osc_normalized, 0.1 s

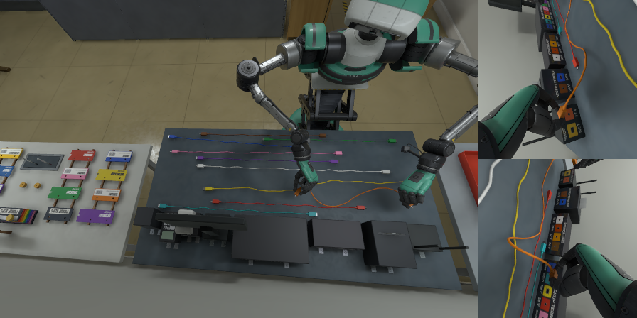R 656 -246 94, 58 -40 -71, 56 83 -1, 4, tips 15 33 124, 16 59 125, 7 45 63, -10 43 56, -22 42 51. L 688 162 96, 62 33 -72, -47 88 0, 3, tips 14 -35 125, 15 -61 125, 7 -45 63, -10 -43 56, -22 -42 51. Base. Camera 906 -398 939, -41 -11 -91, -7 99 -8

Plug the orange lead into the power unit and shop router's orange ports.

[0.036, 0.084, 0.002, -0.006, 0.001, 0.115, 1.00, 0.005, 0.010, -0.006, 0.000, -0.009, -0.002, 0.000, 0.000, 0.000, 0.000, 0.000, 0.000, 0.000, 0.000, 0.000, 0.012, 0.002, 0.002, 0.002, 0.000, -0.089, 1.00, 0.003, -0.008, -0.002, 0.000, 0.000, 0.000, 0.000, 0.000, 0.000, 0.000, 0.000, 0.000, 0.000, 0.000, 0.000, 0.000, 0.000, 0.000]
